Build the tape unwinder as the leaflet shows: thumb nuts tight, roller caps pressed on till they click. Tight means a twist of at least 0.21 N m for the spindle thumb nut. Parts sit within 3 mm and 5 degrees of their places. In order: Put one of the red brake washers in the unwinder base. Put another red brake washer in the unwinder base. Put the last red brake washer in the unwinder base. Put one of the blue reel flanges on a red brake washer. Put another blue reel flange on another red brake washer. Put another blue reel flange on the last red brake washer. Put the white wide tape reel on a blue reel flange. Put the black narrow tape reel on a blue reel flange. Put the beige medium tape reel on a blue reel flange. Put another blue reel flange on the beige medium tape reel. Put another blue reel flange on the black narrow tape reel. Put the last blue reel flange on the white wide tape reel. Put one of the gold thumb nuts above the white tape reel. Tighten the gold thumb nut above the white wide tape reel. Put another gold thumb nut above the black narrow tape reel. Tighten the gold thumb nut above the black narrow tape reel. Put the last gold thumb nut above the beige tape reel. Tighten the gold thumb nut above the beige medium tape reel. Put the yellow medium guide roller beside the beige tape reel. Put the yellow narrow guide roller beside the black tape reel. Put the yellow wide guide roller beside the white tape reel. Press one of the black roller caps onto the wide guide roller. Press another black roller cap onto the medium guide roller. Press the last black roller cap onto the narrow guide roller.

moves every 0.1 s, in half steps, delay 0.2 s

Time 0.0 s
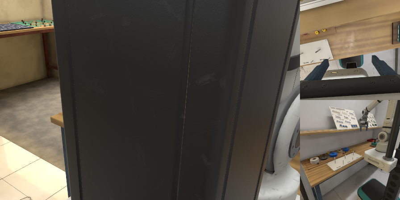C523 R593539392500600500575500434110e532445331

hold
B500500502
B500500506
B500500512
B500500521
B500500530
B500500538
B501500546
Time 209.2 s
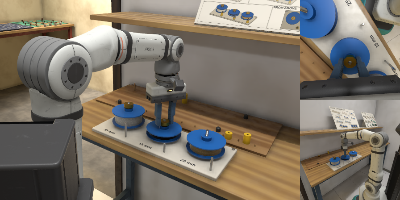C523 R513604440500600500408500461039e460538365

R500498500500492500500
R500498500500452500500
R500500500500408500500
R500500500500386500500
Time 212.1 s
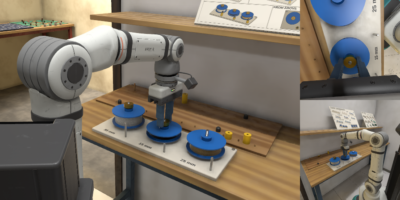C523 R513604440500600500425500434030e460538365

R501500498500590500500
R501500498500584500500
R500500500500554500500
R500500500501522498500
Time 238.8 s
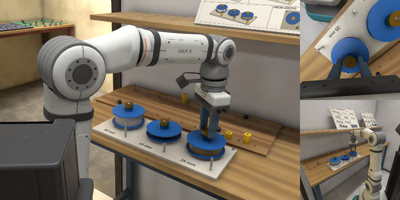C523 R542600421500600500469500595032e466539367

hold
R500500500500508500500
R500502500500550500500
R500502500500594500500
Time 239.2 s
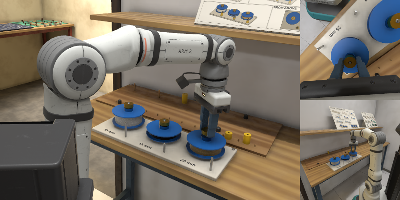C523 R542600421500600500469500595031e466539367

R500502500500616500500
R500502500500620500500
R500502500500622500500
R500502500500622500500
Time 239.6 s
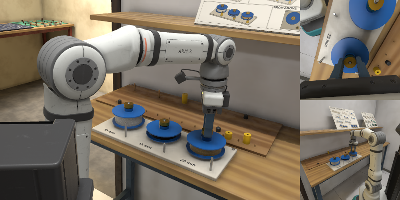C523 R542600421500600500534500594031e466539367

R500502500500622500500
R500502500500622500500
R500502500500622500500
R500502500500622500500
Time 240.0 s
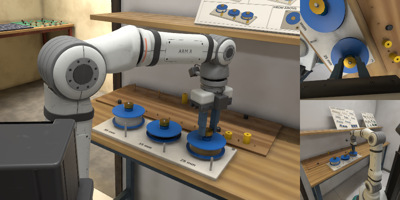C523 R542600421500600500594500533031e466539367

R500502500500622500500
R500502500500622500500
R500502500500622500500
R500502500500622500500
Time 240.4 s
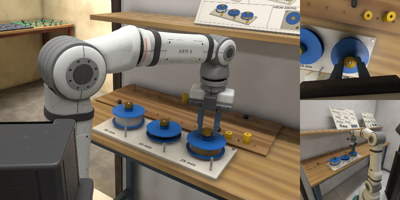C523 R542600421500600500585500448031e466539367

R498502499500622500500
R498502499500622500500
R498502499500622500500
R498502499500622500500
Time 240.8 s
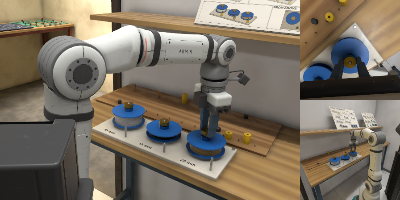C523 R542600421500600500514500401031e466539367

R498502499500622500500
R500502500500622500500
R500502500500622500500
R500502500500622500500
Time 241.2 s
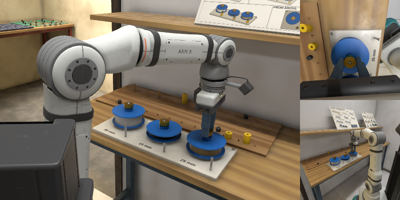C523 R542600421501600500432501427031e466539367

R500502500500622500500
R500502500500622500500
R500502500500622500500
R500502500500614500500
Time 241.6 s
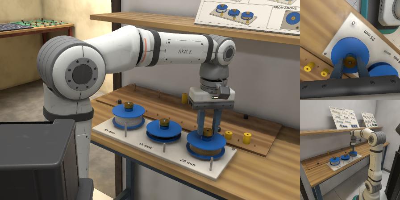C523 R542600420500600500400500507031e466539367

R500502500500572500500
hold
R500502500500504500500
hold
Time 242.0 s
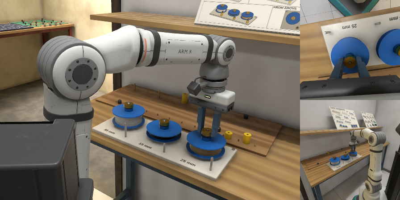C523 R542600420500600500425500566031e466539367

hold
R500502500500500500510
R500502500500500500508
hold
hold
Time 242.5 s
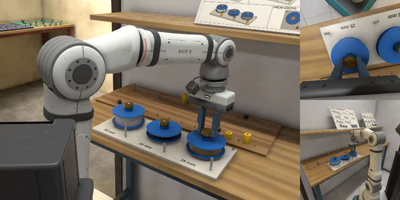C523 R542600420500600500426500567034e466539367

R500500500500490500500
R500498500500450500500
R500498500500406500500
R500498500500382500500
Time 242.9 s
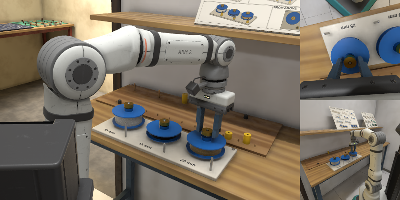C523 R542600421500600500421500562039e466539367

R500500500500378500500
R500500500500378500500
R500500500500378500500
R500498500499378502500
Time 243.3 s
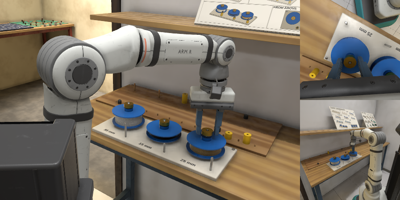C523 R542600421501600500402501482039e466539367

R500500500499378502500
R500500500500378500500
R500500500500376500500
R500500500500376500500
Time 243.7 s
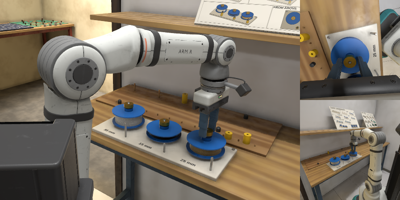C523 R542600421500600500452500412039e466539367

R500500500500378500500
R500498500500378500500
R500500500500378500500
R500500500500378500500
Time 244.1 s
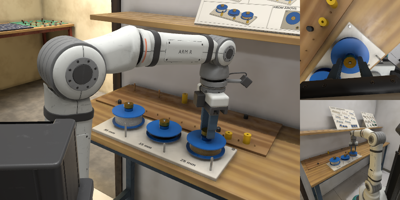C523 R542600420500600500539500408039e466539367

R500500500500378500500
R500500500500378500500
R500500500500378500500
R500500500500378500500
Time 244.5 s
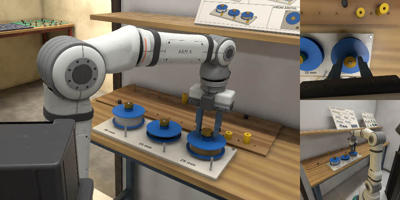C523 R542600421500600500596500472039e466539367

R500500500500378500500
R500500500500378500500
R500498500501380498500
R500498500501392498500
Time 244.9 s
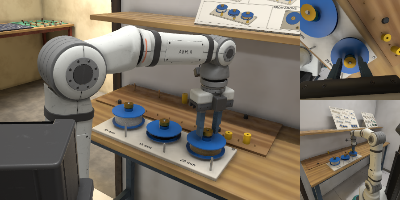C523 R542600421500600500582500557039e466539367

R500500500500410500480
R500500500500446500500
R500500500500480500500
hold
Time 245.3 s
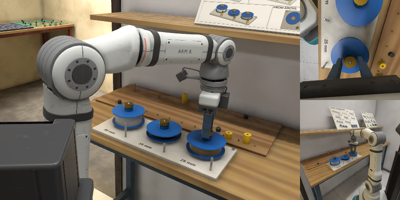C523 R542600421500600500523500597035e466539367

R500500500500508500500
R500500500500550500500
R500500500500594500500
R500500500500614500500
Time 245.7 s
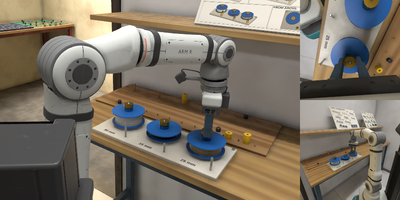C523 R542600421500600500525500597030e466539367

R500500500500618500500
R500500500500620500500
R500500500500620500500
R500500500500618500500
